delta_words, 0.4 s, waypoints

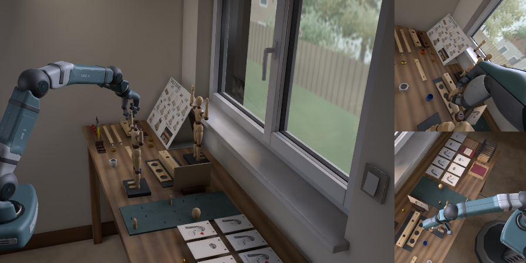R -257 696 1813, -4 100 5, 64 -1 77, 10, tips 15 29 124, 16 64 126, 6 45 64. Base. Camera 1004, 1 39 92, 100 -4 0

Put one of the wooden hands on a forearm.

R up 30 near 30 cw 1 open 3t500497500i499504500m500498507 B500500500
